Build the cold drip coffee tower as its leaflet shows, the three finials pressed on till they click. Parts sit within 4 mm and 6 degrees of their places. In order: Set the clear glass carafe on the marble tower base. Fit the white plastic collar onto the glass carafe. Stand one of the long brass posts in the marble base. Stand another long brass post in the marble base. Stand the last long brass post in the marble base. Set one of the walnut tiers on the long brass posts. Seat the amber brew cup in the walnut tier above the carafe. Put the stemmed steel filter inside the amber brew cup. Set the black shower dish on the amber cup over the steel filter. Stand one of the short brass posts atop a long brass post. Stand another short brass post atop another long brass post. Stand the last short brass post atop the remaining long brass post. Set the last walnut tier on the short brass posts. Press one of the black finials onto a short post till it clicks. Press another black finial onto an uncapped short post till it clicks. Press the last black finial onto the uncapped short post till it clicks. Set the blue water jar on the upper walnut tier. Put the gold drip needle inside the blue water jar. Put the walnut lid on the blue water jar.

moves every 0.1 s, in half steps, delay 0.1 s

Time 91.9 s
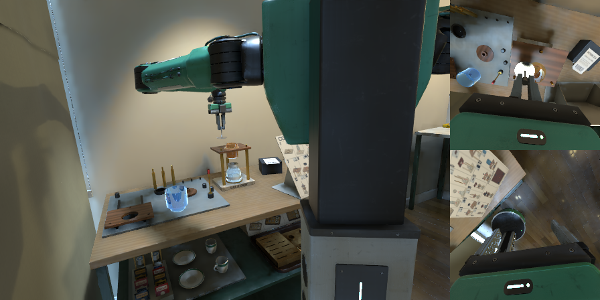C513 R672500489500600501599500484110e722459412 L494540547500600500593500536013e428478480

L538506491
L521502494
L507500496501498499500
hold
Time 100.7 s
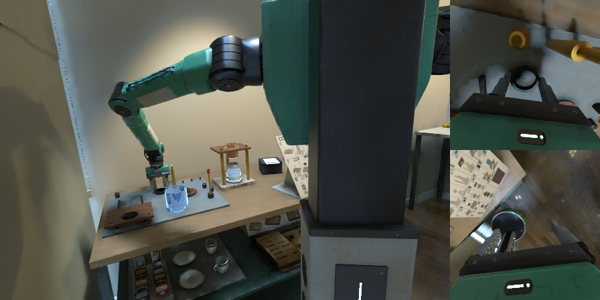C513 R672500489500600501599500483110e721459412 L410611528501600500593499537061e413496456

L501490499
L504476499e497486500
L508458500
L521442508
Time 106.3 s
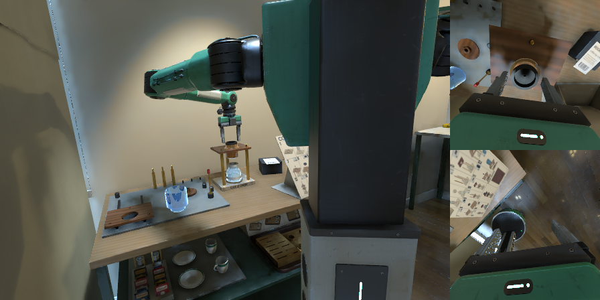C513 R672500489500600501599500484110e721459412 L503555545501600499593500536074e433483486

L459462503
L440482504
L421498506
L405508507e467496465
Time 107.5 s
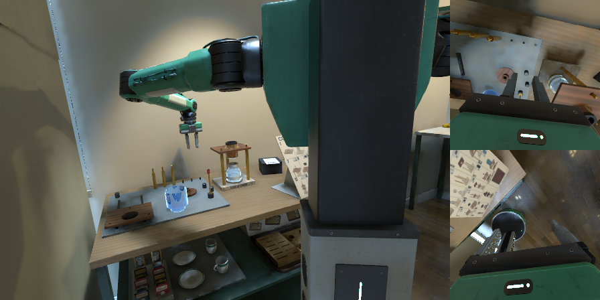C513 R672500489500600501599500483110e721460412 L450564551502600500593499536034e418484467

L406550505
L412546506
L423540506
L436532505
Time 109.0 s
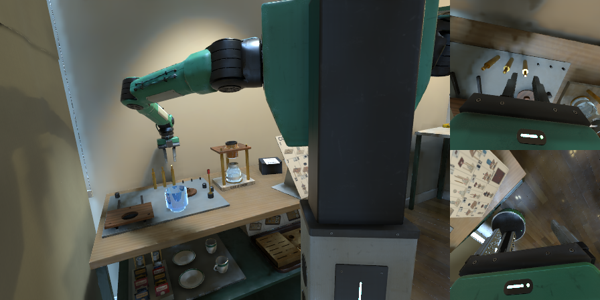C513 R672500489500600501599500483110e721459412 L421580554501600500593499536034e418491467

hold
hold
hold
L502514496500500503500
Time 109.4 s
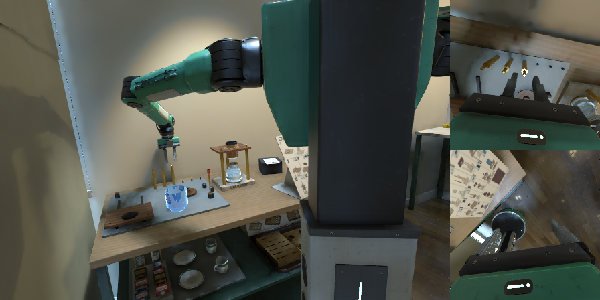C513 R672500489500600501599500484110e721459412 L421580555501600500593499536034e419490468

L500532494
L502546496
L500550497
L500552497
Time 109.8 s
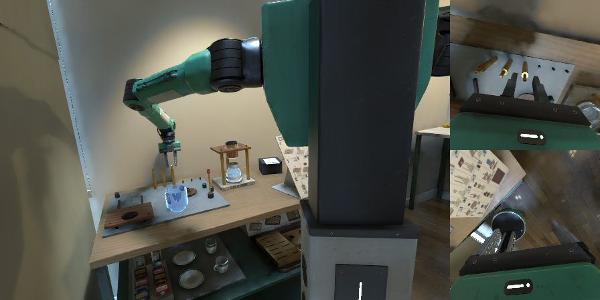C513 R672500489500600501599500483110e721459412 L421588554500600500593500536034e420492469

L500550497
L501548499
L501546499
L500536497
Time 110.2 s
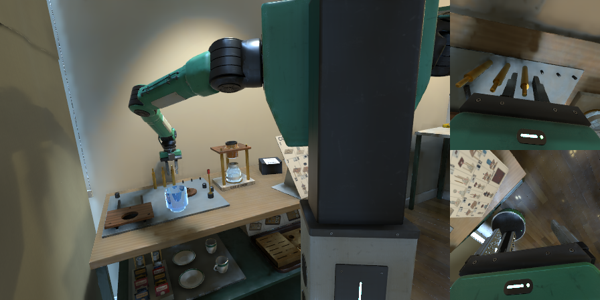C513 R672500489500600501599500484110e721459412 L421599554500600500593500536034e423498472

L500522497
L500508497
hold
L501498499
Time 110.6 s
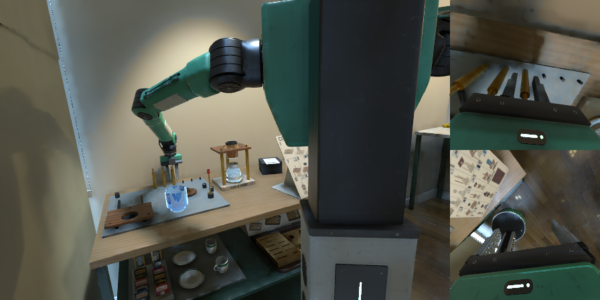C513 R672500489500600501599500484110e721459412 L421604554500600500593500536034e425501473

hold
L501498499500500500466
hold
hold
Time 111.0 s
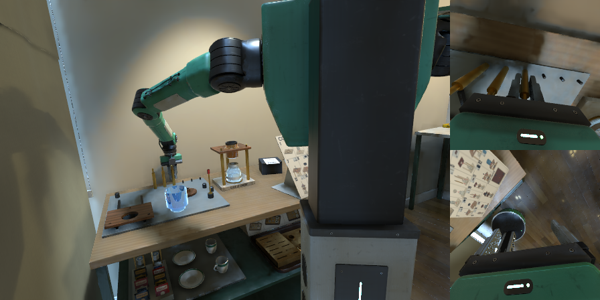C513 R672500489500600501599500483110e721459412 L421604554500600500593500536015e425501473

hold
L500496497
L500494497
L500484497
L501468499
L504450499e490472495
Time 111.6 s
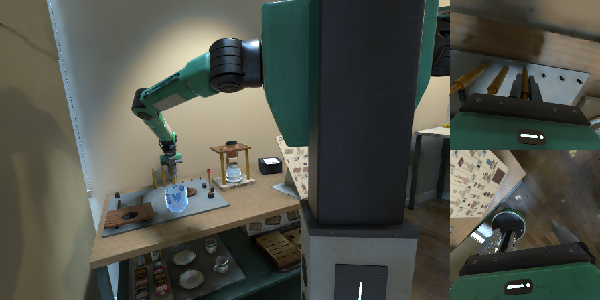C513 R672500489500600501599500483110e721459412 L421603554500600500593500536015e425501473

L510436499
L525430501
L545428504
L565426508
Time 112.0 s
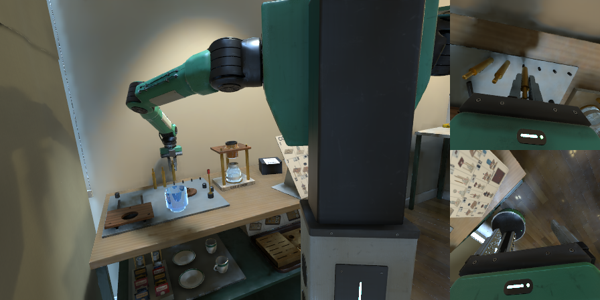C513 R672500489500600501599500484110e721459412 L424591554500600500593500536015e421494470

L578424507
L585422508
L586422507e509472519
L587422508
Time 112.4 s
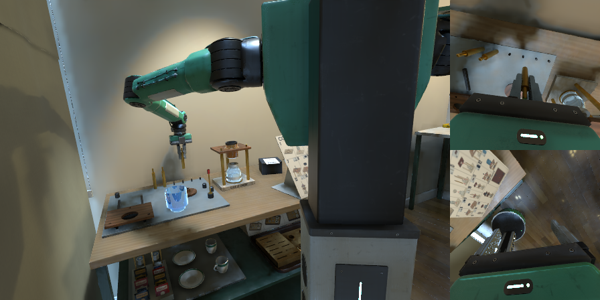C513 R672500489500600501599500483110e721459412 L439575556500600500593500536015e420489470

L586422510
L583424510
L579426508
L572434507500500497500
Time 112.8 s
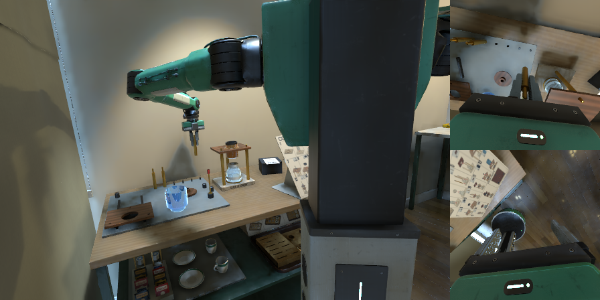C513 R672500489500600501599500484110e721459412 L457559558500600500593500536015e422483474

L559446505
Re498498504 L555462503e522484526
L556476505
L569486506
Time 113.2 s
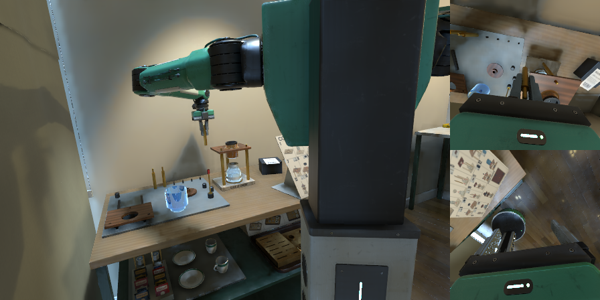C513 R672500489500600501599500483110e721459412 L471547560501600500593499536015e426480478

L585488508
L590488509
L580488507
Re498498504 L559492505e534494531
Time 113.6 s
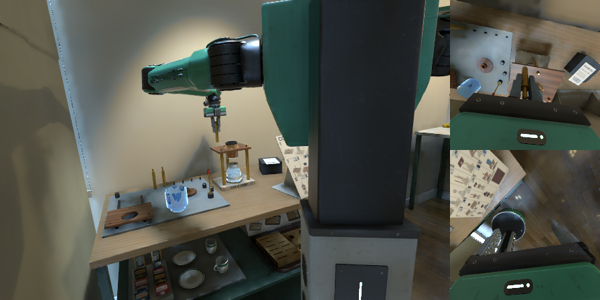C513 R672500489500600501599500483110e721459411 L487545562501600500593500536015e433479486

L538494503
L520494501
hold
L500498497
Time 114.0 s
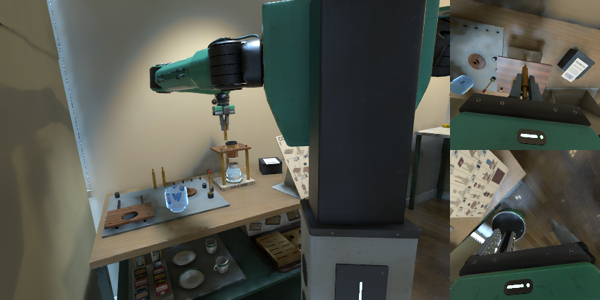C513 R672500489500600501599500484110e721459411 L497543563501600500593500536015e438478490

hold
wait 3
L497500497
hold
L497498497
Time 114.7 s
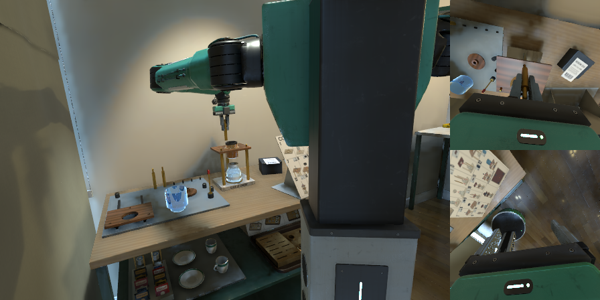C513 R672500489500600501599500483110e721459411 L497544563501600500593499536015e438478490

hold
hold
L500502497
L500506497
L500508497
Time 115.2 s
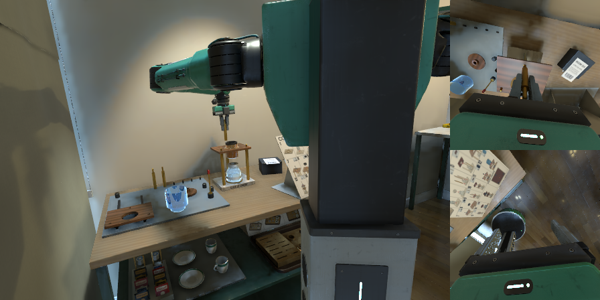C513 R672500489500600501599500484110e721459411 L497544563501600500593499536015e438478490

L501510499
L500514497
L499516499
L499516499
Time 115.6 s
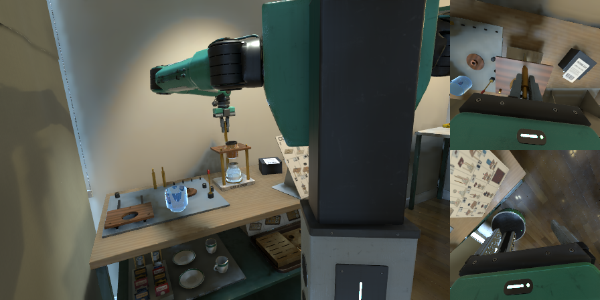C513 R672500489500600501599500484110e721459411 L497547563501600500593499536015e438480490

L500514497
L500512497
L499510499
hold
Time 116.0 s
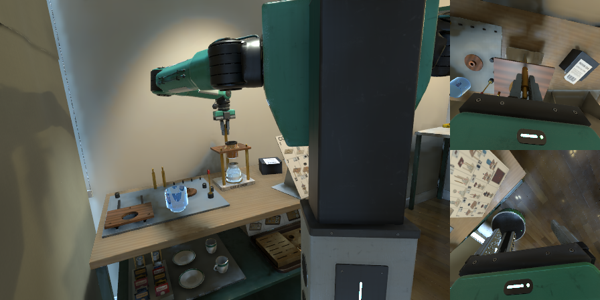C513 R672500489500600501599500484110e721459411 L497550563501600500593499536015e439481490

L500500497
hold
hold
L499500499500500500513
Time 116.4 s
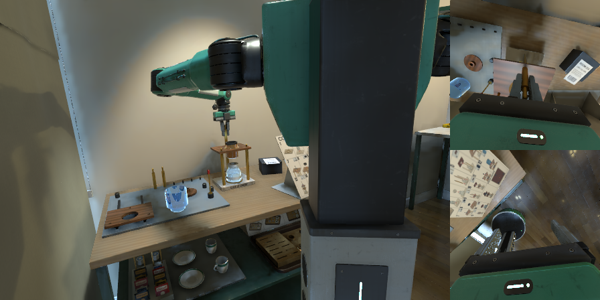C513 R672500489500600501599500484110e721459411 L497551563501600500593499536015e439482490

hold
hold
hold
L500494497
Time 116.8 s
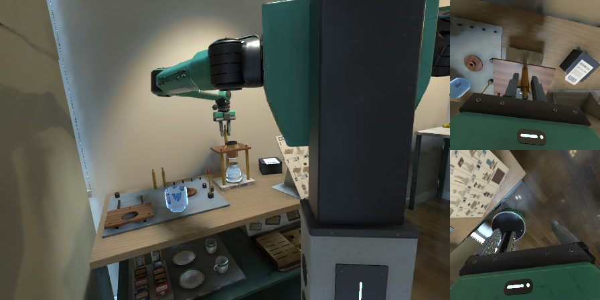C513 R672500489500600501599500483110e721459411 L497551563501600500593500536028e439482490

L500478497
L500456497
Re498496504 L499430499e501470501
L497414497e501466501
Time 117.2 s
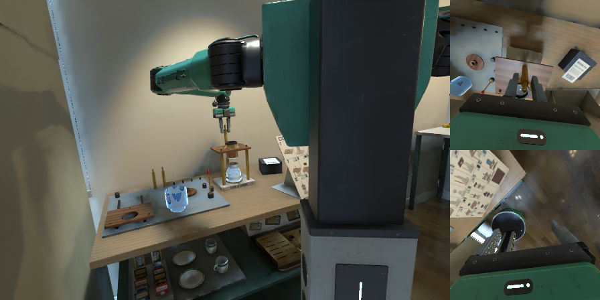C513 R672500489500600501599500483110e721459411 L497545563501600500593499536028e438480490

Re500502506 L497414497e503468500
L496428496500500500506e503472500
L482450495
L465468495
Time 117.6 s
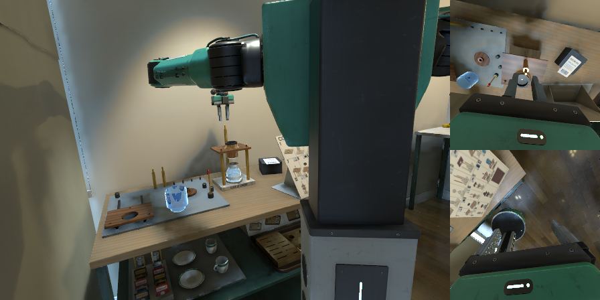C513 R672501489500600501599500483110e721460411 L496529562501600500593499536034e438473489

L445500488
L433522486
L423542485
L417552485
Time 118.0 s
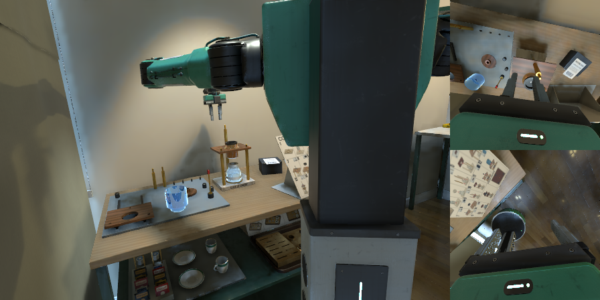C513 R672500489500600501599500484110e721459411 L484530561501600500593499536034e432473484

L411558484
L409558484e470514465
L407560483
L407558483
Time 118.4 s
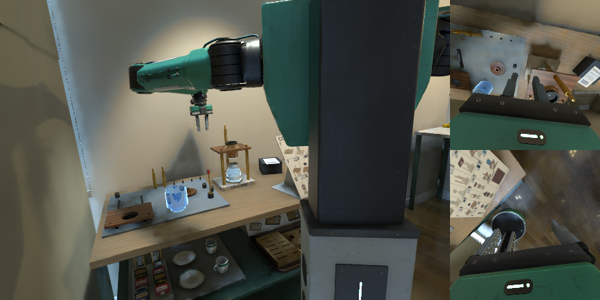C513 R672500489500600501599500483110e721459411 L465543558501600500593499536034e424478476

L406560481
L407560483
L407560483
L409558484
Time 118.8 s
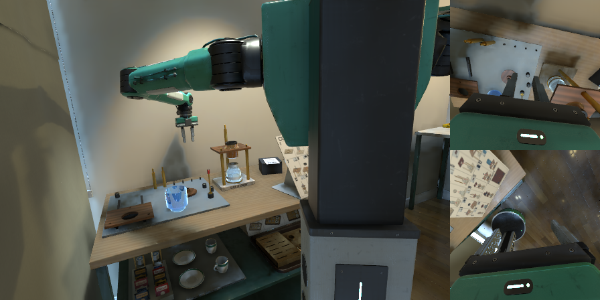C513 R672500489500600501599500483110e721459411 L445556555501600500593499536034e418482468

L407558483
L410558483e495512491
L413556483501498501500e497510494
L417552485
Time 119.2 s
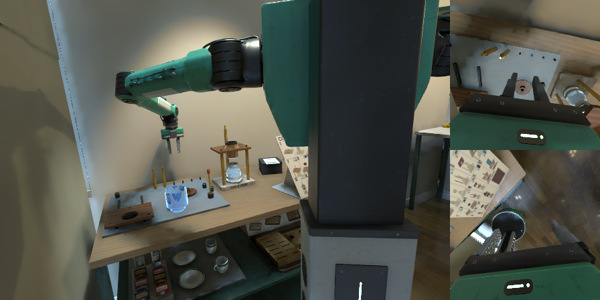C513 R672500489500600501599500483110e721459412 L426569552501600500593499536034e416485463

L428544485
L444534490
L463522493
L478514494
